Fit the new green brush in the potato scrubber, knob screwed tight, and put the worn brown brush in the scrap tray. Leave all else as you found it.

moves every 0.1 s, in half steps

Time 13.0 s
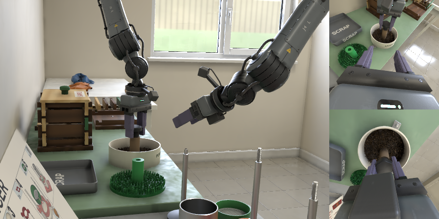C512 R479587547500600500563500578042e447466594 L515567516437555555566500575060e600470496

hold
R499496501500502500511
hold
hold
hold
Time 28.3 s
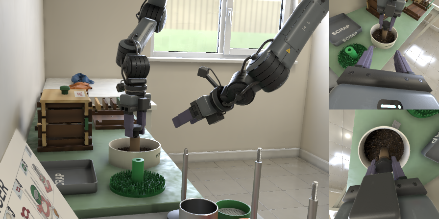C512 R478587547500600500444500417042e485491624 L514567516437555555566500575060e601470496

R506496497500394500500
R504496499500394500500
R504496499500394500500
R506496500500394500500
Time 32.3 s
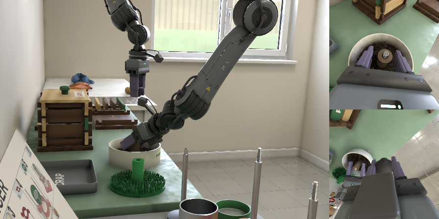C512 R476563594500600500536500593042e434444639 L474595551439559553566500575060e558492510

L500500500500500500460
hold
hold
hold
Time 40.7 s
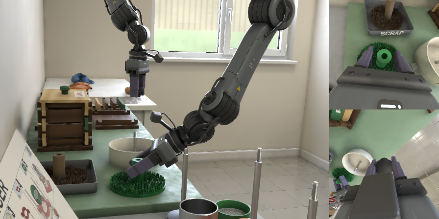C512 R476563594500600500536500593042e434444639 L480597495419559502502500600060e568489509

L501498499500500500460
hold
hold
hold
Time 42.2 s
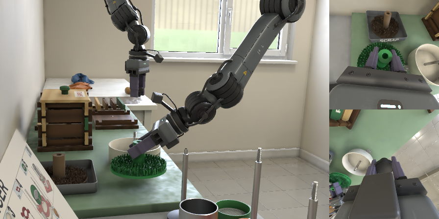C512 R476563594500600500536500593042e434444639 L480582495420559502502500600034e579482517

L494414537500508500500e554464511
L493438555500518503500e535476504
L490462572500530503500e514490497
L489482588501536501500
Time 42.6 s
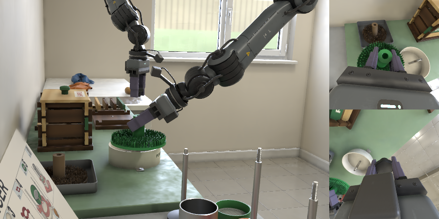C512 R476563594500600500536500593042e434444639 L478568507420559513516500599034e587477518

L489494596500536500500
L490500600500536500500
L491500602500538500500
L491498599500538500500
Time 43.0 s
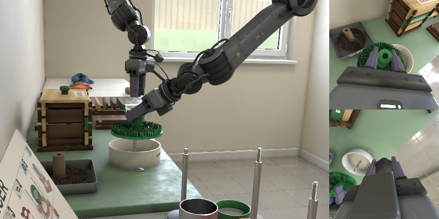C512 R476563594500600500536500593042e434444639 L476567529427559534543500590034e585479516

L493500598500536500500
L493502586500532500500
L494504568500526500500
L497510542500516500500
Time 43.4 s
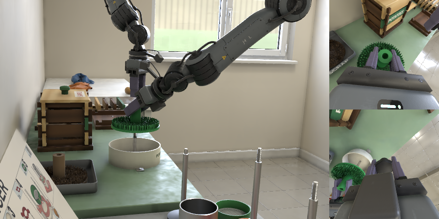C512 R476563594500600500536500593042e434444639 L475568548437559551563500578034e580482514

L500516523500508500500
L500512508
hold
hold
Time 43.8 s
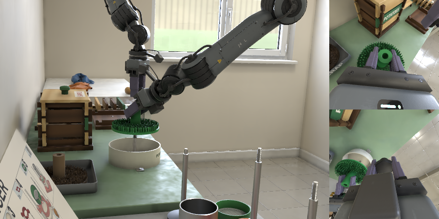C512 R476563594500600500536500593042e434444639 L474570550439559553566500575034e577484514

hold
L500508500
L500516500
L500520500
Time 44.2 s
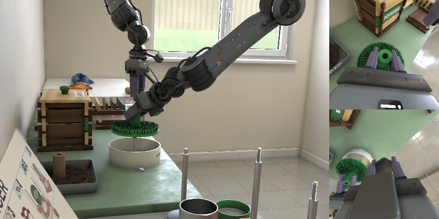C512 R476563594500600500536500593042e434444639 L474572551439559553566500575034e576484514

L500524500
L500538500
L500550500
L500558500
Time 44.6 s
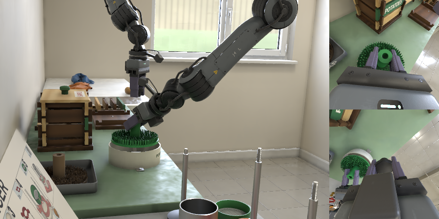C512 R476563594500600500536500593042e434444639 L474582551439559553566500575034e571487512

L501562499
L500558497
L500548497
L500536500
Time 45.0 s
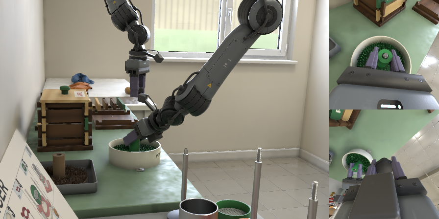C512 R476563594500600500536500593042e434444639 L474594551439559553566500575034e561491509

L500524500
hold
L501502499
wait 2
L503504500501500499526
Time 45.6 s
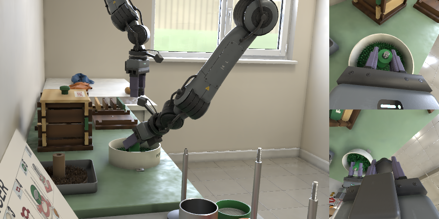C512 R476563594500600500536500593042e434444639 L474595551439559553566500575033e558492509

hold
hold
hold
L499498499500500500500
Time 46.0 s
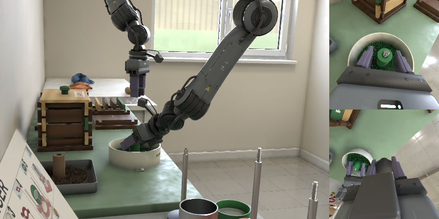C512 R476563594500600500536500593042e434444639 L474596551439559553566500575059e558492508

hold
L500500500
hold
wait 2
R501506476 L514484489e531494492
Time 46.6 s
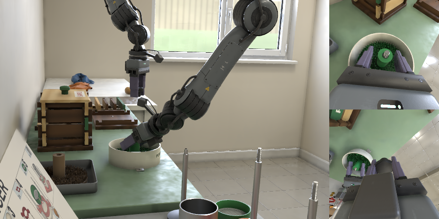C512 R476563594500600500536500593042e434444639 L474596550439559553566500575059e558492508

R503514446 L531466475
R509520418 L551452455
R507522405 L561442448501500501500
R506524398 L568442441
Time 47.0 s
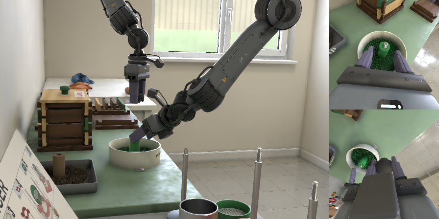C512 R477567579500600500536500593042e434451624 L484586542439559553566500575059e574487506

R506524395 L575446436503500503500
R506524395 L575450434504500504500
R506524398 L575452434
R506528415 L574452435501500504500
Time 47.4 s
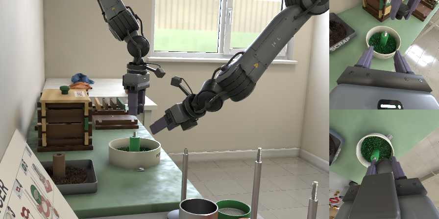C512 R478572556500600500536500593042e439459604 L500575528438557554566500575059e591478500

R504532439 L572454439503500506500
R501540467 L559462452
R500544489 L542472463
R497538500 L521486482
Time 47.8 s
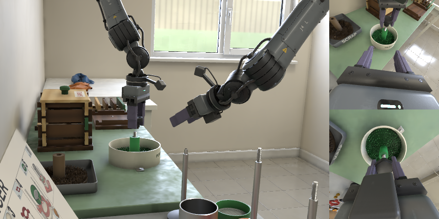C512 R479581547500600500536500593042e444464596 L513566517437555555566500575059e601469494

R499528501
R499524501
R500522503 L500500500
R500512500
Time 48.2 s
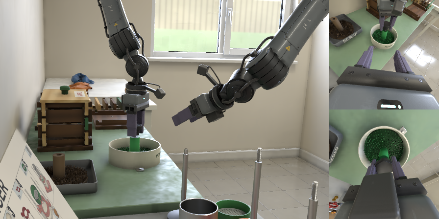C512 R479587547500600500536500593042e447467595 L514566516437555555566500575059e602469494

hold
hold
hold
R501504501500528500500
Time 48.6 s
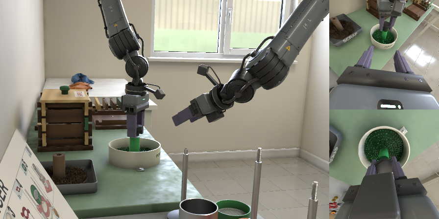C512 R479587547500600500539500592042e447467594 L514566516437555555566500575059e602469494

R501504501500560500500
R501504501500584500500
R501504501500598500500
R501504501500606500500
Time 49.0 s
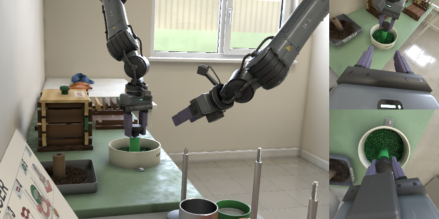C512 R479587547500600500587500550042e450472602 L514566516437555555566500575059e602469494

R501504501500608500500e540538551
R503504503500608500500
R503504503500606500500
R503504503500606500500
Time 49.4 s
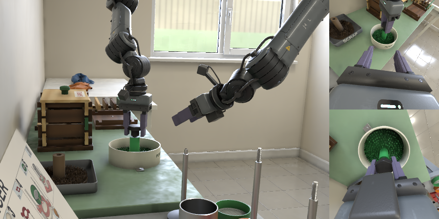C512 R478587547500600500596500473042e459480612 L514566516437555555566500575059e602469494

R504504501500608500500
R504504501500608500500
R504504501500606500500
R504504501500606500500
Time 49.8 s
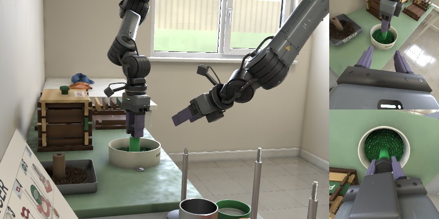C512 R478587547500600500547500412042e470486619 L514566516437555555566500575059e602469494

R506504500500608500500e566528527
R506504500500606500500
R506504500500606500500
R506504500500608500500
